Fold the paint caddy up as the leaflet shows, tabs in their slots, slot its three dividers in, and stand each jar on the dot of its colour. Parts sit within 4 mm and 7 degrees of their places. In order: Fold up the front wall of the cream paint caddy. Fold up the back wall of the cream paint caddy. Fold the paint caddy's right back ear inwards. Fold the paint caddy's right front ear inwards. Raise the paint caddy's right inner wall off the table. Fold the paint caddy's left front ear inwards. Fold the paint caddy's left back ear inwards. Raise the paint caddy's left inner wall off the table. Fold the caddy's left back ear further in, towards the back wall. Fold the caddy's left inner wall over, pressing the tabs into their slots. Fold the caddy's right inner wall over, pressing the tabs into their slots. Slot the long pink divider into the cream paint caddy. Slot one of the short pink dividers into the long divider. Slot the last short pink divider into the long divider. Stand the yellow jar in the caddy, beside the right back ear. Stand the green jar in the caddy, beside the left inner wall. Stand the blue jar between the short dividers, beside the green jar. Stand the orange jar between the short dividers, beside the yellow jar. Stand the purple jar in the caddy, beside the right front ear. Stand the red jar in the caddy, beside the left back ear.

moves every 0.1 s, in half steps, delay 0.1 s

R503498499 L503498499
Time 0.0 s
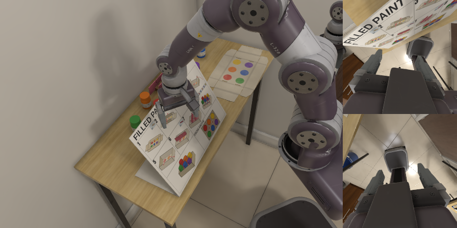C549 R614679444499600501594500535094e639566411 L489674393500600499594500535094e534568371

B502498503
B506492511
B513483522
B520475533
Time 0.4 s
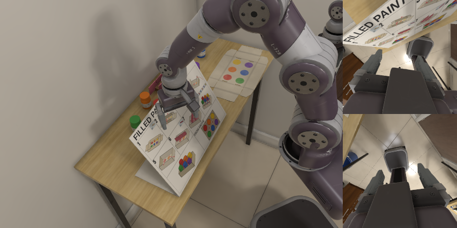C549 R613679445500600501593500537094e639566413 L489674391501600500593500537094e535568371

B526468542
B531462551
B536456558
B540453564
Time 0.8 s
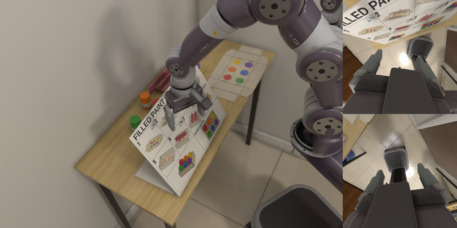C549 R611679461499600501587500549094e640566430 L496674391500600499587500549094e542568376

B543451567
B544449570
B544449570
B542451567
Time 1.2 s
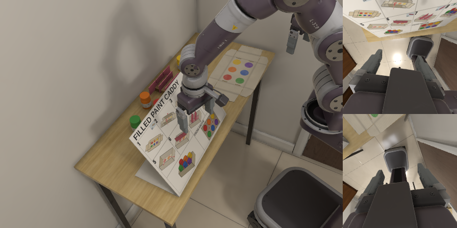C549 R602679483499600500575500566094e637566458 L504674390501600499575500566094e552568385

B540453563
B536457558
B532462552
B526468544
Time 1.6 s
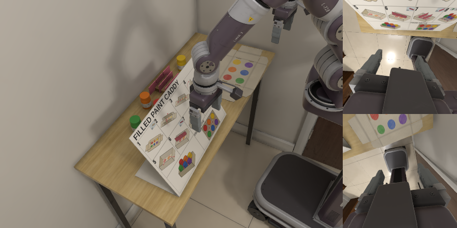C549 R590679501499600500561500579094e629566484 L511674392501600499561500579094e559568395

B521474534
B514482524
B507491513
hold
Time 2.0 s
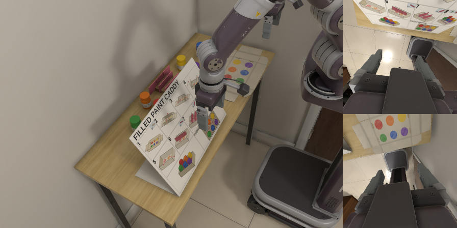C549 R583679509499600500554501584094e623566497 L514674393501600499553500584094e563568402

hold
hold
hold
hold
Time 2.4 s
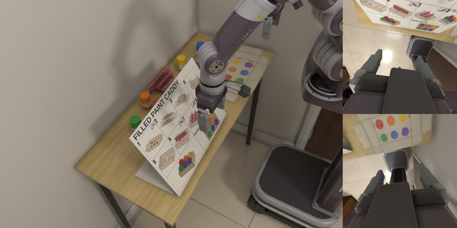C549 R583679508499600500553500585094e622566497 L515674391501600500553500585094e563568402

hold
hold
hold
R517502515500500500491 L512508523500508500500
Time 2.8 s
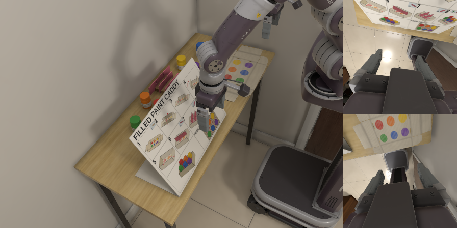C549 R583679509499600500553500585094e622566498 L514674392501600500553500585094e563568402

R529508536500500500476 L520518551500518500496
R544514555 L526526576500526500500
R550516565500500500492 L530532590500532500494
R545514557 L535536594501534502500
